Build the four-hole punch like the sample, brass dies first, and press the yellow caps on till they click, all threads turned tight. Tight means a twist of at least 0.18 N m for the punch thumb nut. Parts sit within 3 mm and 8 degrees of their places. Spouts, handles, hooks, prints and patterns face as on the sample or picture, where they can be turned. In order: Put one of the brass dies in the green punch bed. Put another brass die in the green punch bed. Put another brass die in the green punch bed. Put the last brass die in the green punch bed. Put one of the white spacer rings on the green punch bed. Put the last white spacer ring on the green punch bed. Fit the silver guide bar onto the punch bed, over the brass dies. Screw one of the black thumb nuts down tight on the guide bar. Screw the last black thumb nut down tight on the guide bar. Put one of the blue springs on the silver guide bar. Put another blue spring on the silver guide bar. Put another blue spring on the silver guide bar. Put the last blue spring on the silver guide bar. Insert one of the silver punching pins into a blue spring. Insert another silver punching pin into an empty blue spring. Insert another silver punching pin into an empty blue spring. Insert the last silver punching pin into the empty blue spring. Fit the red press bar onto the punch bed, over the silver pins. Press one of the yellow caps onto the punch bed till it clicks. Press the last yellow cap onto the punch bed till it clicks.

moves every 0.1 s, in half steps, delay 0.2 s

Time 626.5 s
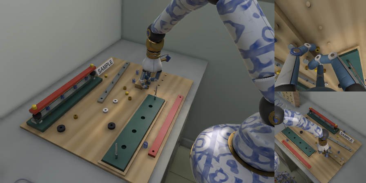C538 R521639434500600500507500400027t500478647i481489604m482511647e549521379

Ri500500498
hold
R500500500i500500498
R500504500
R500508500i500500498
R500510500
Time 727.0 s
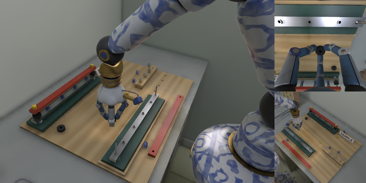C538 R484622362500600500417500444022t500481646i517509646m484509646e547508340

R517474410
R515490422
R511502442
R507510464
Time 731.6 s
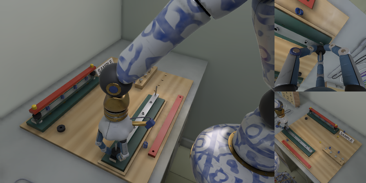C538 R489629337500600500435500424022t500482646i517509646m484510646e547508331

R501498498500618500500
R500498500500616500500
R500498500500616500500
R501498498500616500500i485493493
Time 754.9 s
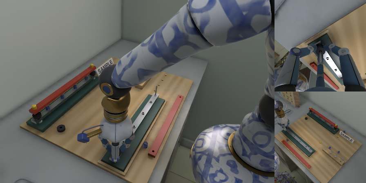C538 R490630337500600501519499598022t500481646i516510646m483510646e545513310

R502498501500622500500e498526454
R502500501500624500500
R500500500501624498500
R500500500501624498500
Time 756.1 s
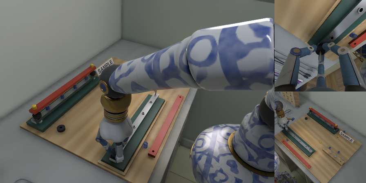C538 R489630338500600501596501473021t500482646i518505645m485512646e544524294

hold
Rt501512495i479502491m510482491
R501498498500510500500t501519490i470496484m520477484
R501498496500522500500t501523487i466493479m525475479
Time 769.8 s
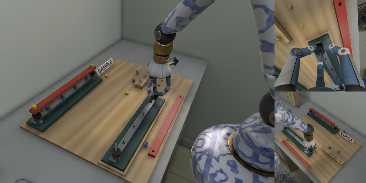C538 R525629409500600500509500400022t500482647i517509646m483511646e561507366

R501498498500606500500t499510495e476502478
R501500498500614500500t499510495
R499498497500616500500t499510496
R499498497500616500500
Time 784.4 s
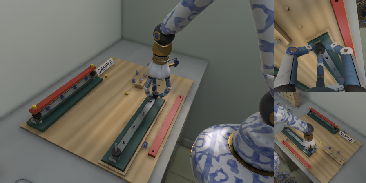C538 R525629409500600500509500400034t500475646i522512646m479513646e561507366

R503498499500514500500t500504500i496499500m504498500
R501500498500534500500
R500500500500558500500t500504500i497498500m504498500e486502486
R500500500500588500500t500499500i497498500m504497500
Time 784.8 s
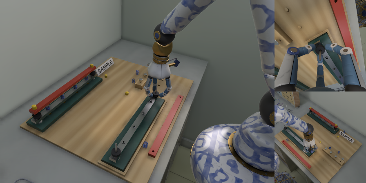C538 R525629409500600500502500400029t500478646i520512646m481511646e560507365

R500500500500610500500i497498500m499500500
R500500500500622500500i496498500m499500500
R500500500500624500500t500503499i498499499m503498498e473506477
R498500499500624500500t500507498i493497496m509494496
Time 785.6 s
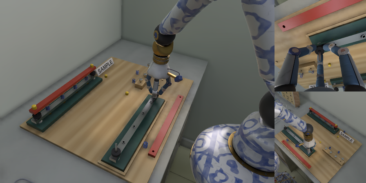C538 R525629409500600501400500496022t500480646i516508645m484510646e551509357

R500500500500624500500m514491493
R501500498500624500500
R501498498500624500500
R501500498500624500500e464520471
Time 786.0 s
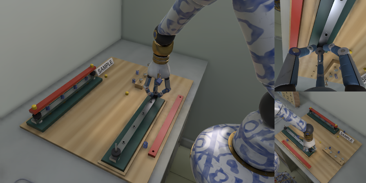C538 R525629409501600501435500576022t500481645i516508645m484510646e545511352

R501500498500626500500
R501498498498624499500
R501500498498624499500e462528471
R501500498500624500500
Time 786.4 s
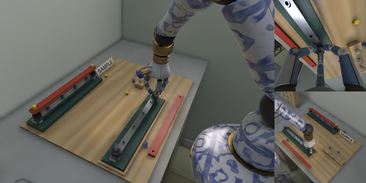C538 R525629410501600501518499598022t500481645i516508646m484511646e537516346

R499500497500626500500
R499500497500624500500e463536473
R500500496498626499500
R500500496498624499500
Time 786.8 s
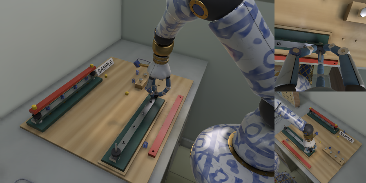C538 R526629410501600501588499547022t500481645i517508646m484511646e530522340

R499500497500624500500t500507497i486495493m513489492e468540477
R499500497500624500500
R497500497500624500500e471544480
R497500497497624501500i484496493
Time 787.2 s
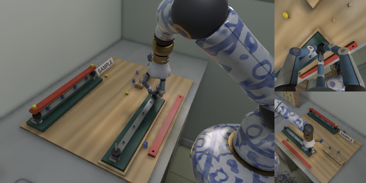C538 R526629410501600502592499461022t500481645i517508646m485511646e523531336

R497500497498618499500
R499500497498576499500i485497494m512489493e484526492
R497500497500530500500
Ri484496493
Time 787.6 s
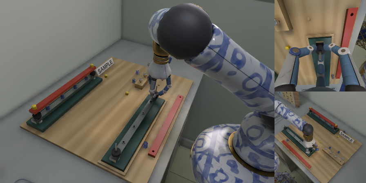C538 R526629410501600501532501405022t500481646i518508646m485511646e519538333

hold
R500500500500500500500
hold
hold
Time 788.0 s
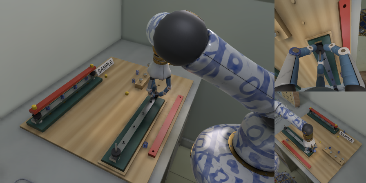C538 R526629410501600502526501404022t500480646i518508646m485510646e518538333

R498500499
R500500500500500500500
hold
hold
Ri485497493
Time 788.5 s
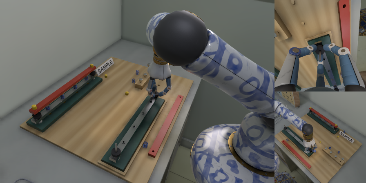C538 R526629410501600502525502403022t500480646i517508646m484510646e518538332

Ri487496494m513491493
R498500499500494500500t500504498i493499497m506496497
R496500499498490499500t500499500i500499500m501500500
R494500498498472499500i501500500m499500500
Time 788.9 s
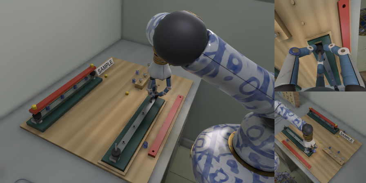C538 R526629410501600502525502403022t500480646i517508646m484510646e518538332

R496500499498450499500t500499500i501501500m498501500
R498500499500420500500t500498500i500501500
R500500500500396500500t500497500i501500499m497502500e520468514
R502500501500380500500t500498500
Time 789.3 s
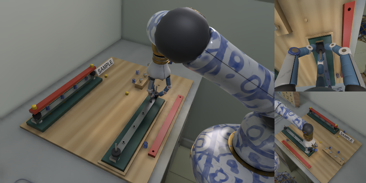C538 R525629409501600501549500413027t500478646i520511647m483511646e520535334

R502500501500376500500
R500500500500376500500t500501500i500499499e529462520
R500500500500374500500m499500500
R500500500500374500500t500499500i501501500m498501500
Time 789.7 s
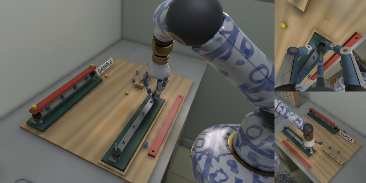C538 R525629410501600501598499479031t500476646i521511646m481512646e526527338

R502498501499376502500t500499500e536464524
R502498501499376502500i500501501
R500500500500374500500t500499500i500501501m499500500
R500500500500376500500
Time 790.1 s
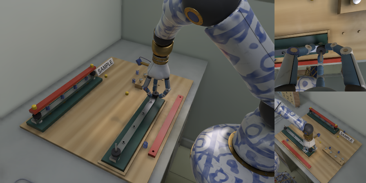C538 R525629409501600501578499563033t500476646i522511646m479513647e533519343

R500498500500376500500i500501500
R502498501500376500500e533476525
R500500500500376500500
R500500500500376500500
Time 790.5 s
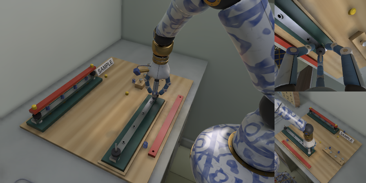C538 R525629409501600501499499600034t500475646i522512647m478513647e541514349

R500498500499376502500
R502498501499376502500
R500500500500376500500e526490521
R500500500500376500500
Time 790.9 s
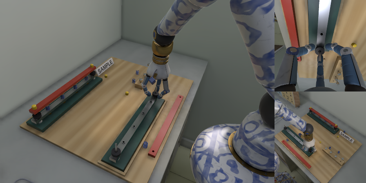C538 R525629409500600500421500562034t500475646i522513647m478513647e548510354

R501500498500376500500
R502498501500376500500
R500500500500376500500
R500500500500378500500
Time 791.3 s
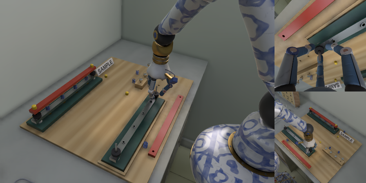C538 R525629409501600500403501477034t500475646i522513647m478513647e553508359

R500500500500376500500
R500500500500376500500e520496516
R500500500499376502500
R500500500499408502500
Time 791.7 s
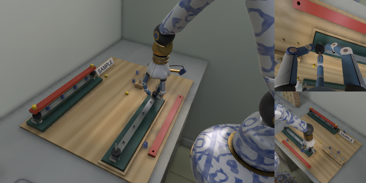C538 R525629409501600500457500410034t500475646i522513647m478513647e558507363

R502498501500454500500
hold
hold
R500500500
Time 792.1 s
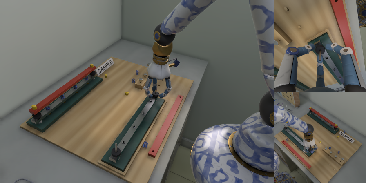C538 R525629409501600500509500400034t500475646i522513647m478513647e560507365

R500500500500506500500t500504500i496498500m504497500
R500500500500512500500
R500500500500534500500t500504501i496497500m504498500
R500500500500558500500t500504501i496497500m505498500
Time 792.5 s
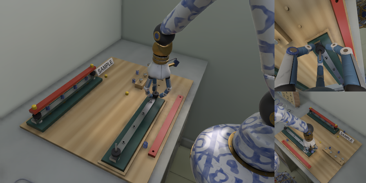C538 R525629409501600500507500400030t500477646i520512647m480511647e560507365

R500500500500588500500t500502500i496497500m504498500
R500500500500610500500i499500499m501499499e476502478
R501500498500622500500t500506497i494497497m505496497
R501500498500626500500t500510496i489494494m511493494
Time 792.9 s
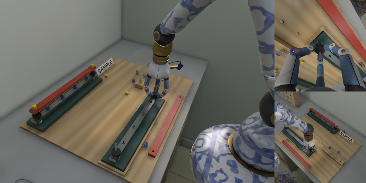C538 R525629409500600500459500409024t500479647i518510647m483510647e557507362

R501500498500624500500t500513495i486492493m514492493
R501500498500624500500e471508476
R501500498498624499500t500512495m514493493
R499500497498624499500
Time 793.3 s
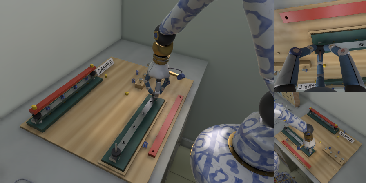C538 R525629409500600501403500474022t500480647i516509646m483509646e552508358

R499500497500624500500i488492494
R499500497500626500500e468514473
R499500497498626499500
R499500497498624499500
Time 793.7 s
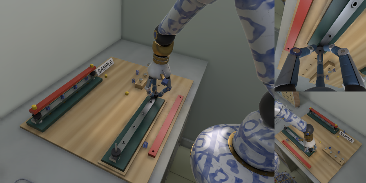C538 R525629410501600501420500559022t500481647i516510646m483510646e546511353

R499500497500624500500
R497500497500624500500e463522469
R497500497500624500500i488490493
R496500499500624500500
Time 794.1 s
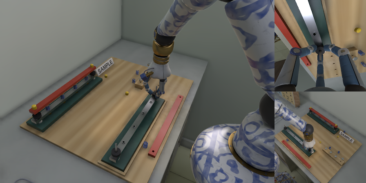C538 R526629410501600501496499600022t500481647i516510646m483510646e539515347

R496500499500624500500e462532471
R498500499500624500500t500510495m515491492
R496500499500624500500
R498500499499626502500e464538476
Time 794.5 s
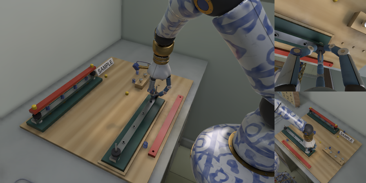C538 R526629410501600501575498566022t500482646i516510646m483511647e531521341

R498500499499624502500
R498500499498624499500
R498500499498626499500e467544481
R498500499498624499500i485492493m512491493
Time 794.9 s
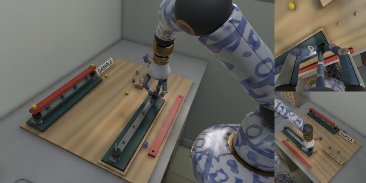C538 R526629409501600501598500483022t500482646i518509647m485511646e525528337

R498500499500624500500
R500500500500618500500i483494493m510490494e478540485
R500500500500576500500t500507497i486498495m504492497
R502500501500530500500t500508497i485499494m504492497
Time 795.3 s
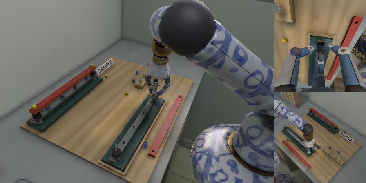C538 R525629409501600501549501413022t500481646i520507647m487511645e519537333

Rt500510496i483499493m505491496
R500500500500496500500i482499493
Ri483500494m507490495
Rt500509496m507489495
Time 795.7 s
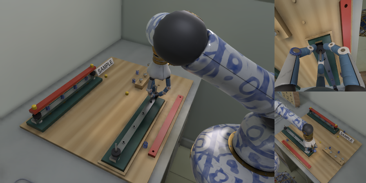C538 R526629410501600502528501404022t500481647i519506646m486511646e518538333

hold
hold
R499500497500512500500t500516492i475495487m515484489
R499500497498524499500t500524487i466490478m524479480
R499500497498528499500t500524486i465490477m525478479
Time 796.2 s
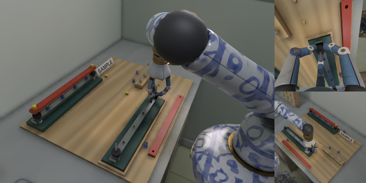C538 R526629410501600502529501404022t500481646i519507646m486511646e518538333

R499498497500530500500
R497498497500530500500i464493478
R497498497500528500500t501523487m524476480
R499498497500518500500
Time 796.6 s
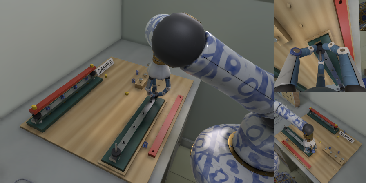C538 R526629410501600502509501400020t500482646i519504646m487512645e517540332

Rt501523487i463496478m522475480
hold
R497498497
R500500500500500500500t501523487i462497478m522474480
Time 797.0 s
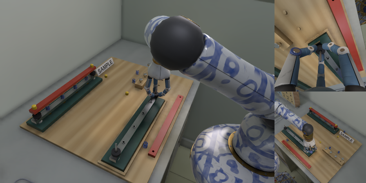C538 R526629410501600502499502400020t500482646i518504646m487512645e517541332

hold
Rt501523487i462498477m522473479
hold
R500500500500500500500
Rt501523487i462498477m522472478
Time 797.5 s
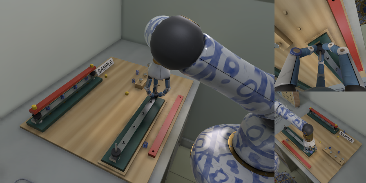C538 R526629410501600502500502400020t500482646i518505646m486511646e517540332

hold
Rt501523487i462498477
Rt501522488i464496478m524475479
R496500499500500500500t501511495i481497491m513489492
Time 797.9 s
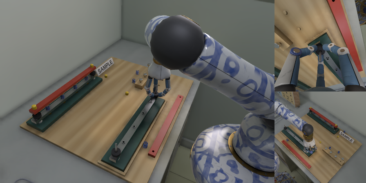C538 R526629410501600502500502400020t500482646i516507646m484510646e517540332

R495498496500498500500t500499500i500499500m501500500
R493498495500480500500i501500500m499500500
R495498496500454500500t500499500i500502500m498500500
R496500499500426500500t500500499i500502499m498501500
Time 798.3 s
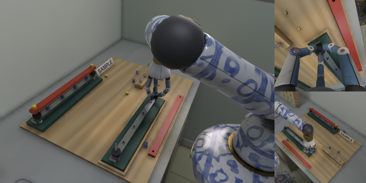C538 R526629410501600502502502400023t500480646i519506646m485511646e518540332

R498500499500404500500t500499499i500502499m497502500e515472510
R500500500500392500500t500498499i501501499m497502500
R500500500500390500500
R500498500500388500500
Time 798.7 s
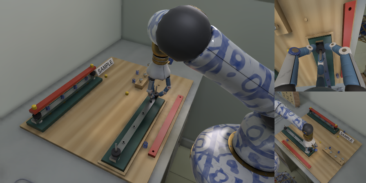C538 R525629409501600501555500417028t500478646i521510646m482512646e521534334

R500498500500388500500e526466516
R500498500500388500500i499499499
R500500500500388500500
R500500500500388500500
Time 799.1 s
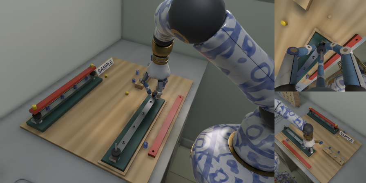C538 R525629409501600501598499482031t500477645i522510646m480513646e526526338

R502500501500388500500e530470522
R502498501500388500500i500500501
R500498500500388500500
R500498500500388500500t500499501i500502501m499500500
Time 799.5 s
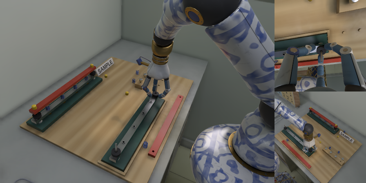C538 R525629409501600501581498558031t500477645i521509645m480513646e533520343

R500500500500390500500e529476524
R500500500499390502500t500499501i500502501m498500501
R500500500499390502500i501502500m499500500
R502498501500416500500
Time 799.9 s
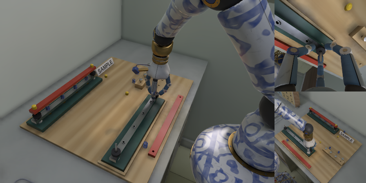C538 R525629409501600501515499599032t500476646i521511646m479513646e540514348

R500498500500458500500t500499500
hold
R500500500
Rt500501500
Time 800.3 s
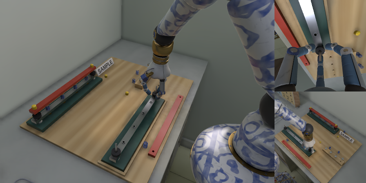C538 R525629409501600501467500594034t500475647i522512646m478513646e543512351

R502500501500504500500t500505500i496498500m503497500
R502500501500508500500
R502500501500524500500t500505500i496498500m503498500e488508491
R503500499500546500500t500505500i496498500m504498500
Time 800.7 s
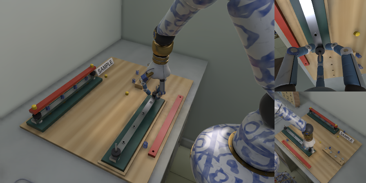C538 R525629409501600501468500595030t500478647i520511646m479512646e543512350

R500500500500576500500t500500499i496498500m499501500
R500500500500602500500t500499500i496498500
R500500500500616500500t500506498i493497497m507495497
R501500498498620499500t500515494i483492490m518489491e462530471
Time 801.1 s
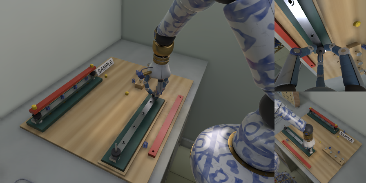C538 R525629409501600501509499600025t500480646i518509647m481512647e539515347

R500500500498622499500t500521489i474487483m526484484
R500500500501622498500t500521489i472489482
R500500500501622498500t500516492i475496487m517483488
R502498501500620500500t500513494i476502490m511480491e465536474
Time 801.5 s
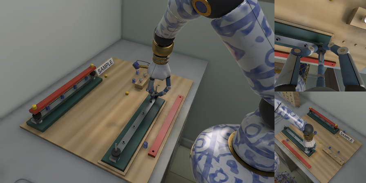C538 R525629409501600500581499558020t500484645i518502645m487515645e531521341

R503498503500622500500t500515492i472505488m509474489
R504498501500622500500t501518490i470505486m510470486
R504498500501604498500t501519489i469507486m511468485
R500498494500572500500t501519489i474512489m509464484
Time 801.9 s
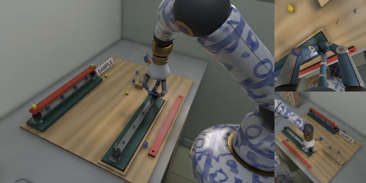C538 R525629410501600501597499476020t500485645i517496644m492520644e524529337

R499500491500550500500t500518490i482504492m514475487e486520486
R501500492498544499500
R500500494498542499500
R502500494498542499500
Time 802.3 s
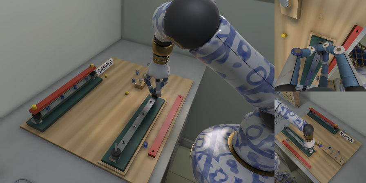C538 R525629410501600502574500433018t500485645i512491639m501520640e521533335

R502500494500560500500
R502500494498592499500m502476493e482530487
R501498492498584499500t500520489i482506493m503475493
R499498491498544499500
